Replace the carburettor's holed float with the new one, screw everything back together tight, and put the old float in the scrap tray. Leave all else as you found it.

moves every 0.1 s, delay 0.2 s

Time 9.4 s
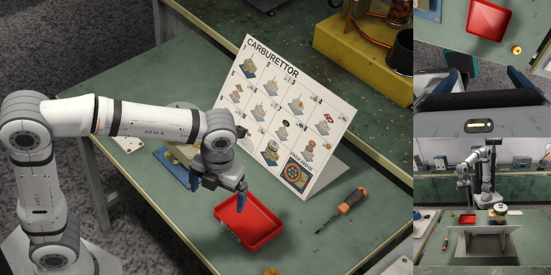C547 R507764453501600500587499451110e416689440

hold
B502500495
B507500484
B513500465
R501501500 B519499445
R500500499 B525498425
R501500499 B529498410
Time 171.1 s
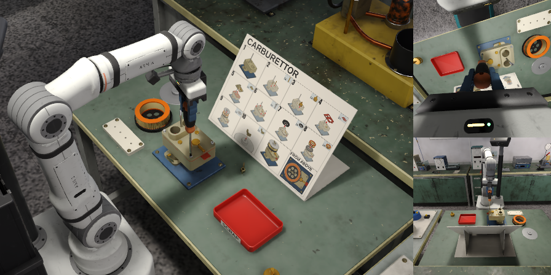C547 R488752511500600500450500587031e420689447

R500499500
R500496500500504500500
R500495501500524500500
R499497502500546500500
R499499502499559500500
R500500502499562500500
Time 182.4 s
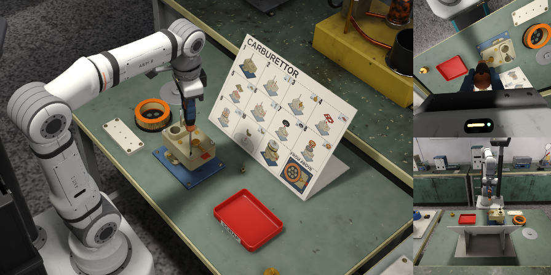C547 R488751511500600500478500597031e420689447

R500499502500562499500
R501500501500562499500
R501500501499563500500
R502500501500563500500
R502500501500562500500
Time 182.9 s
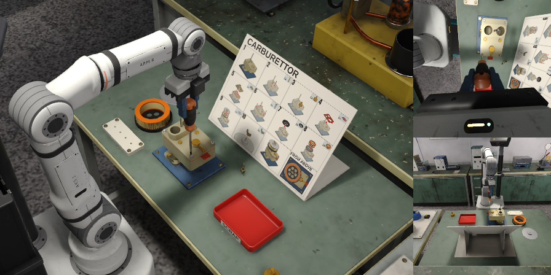C547 R488751512501600500575500566031e421689447

R502500500500562500500
R502500500499562500500
R502499500499563500500
R501499499499563499500
R501499498500563499500
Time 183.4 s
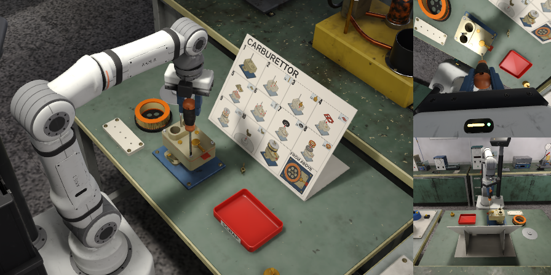C547 R489751512500600500594500465031e422689448

R501500498500562499500
R501500498500562500500
R501500498500562500500
R500499498500562500500
R499499498500562499500
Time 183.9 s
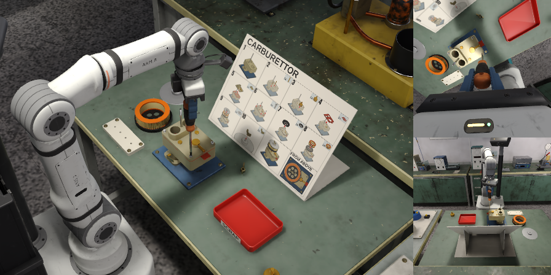C547 R490751511500600500513500401031e422689448

R499500498499563499500
R499501499499559500500
R499503499500538500500
R499505499500512500500
R500504500500479500500
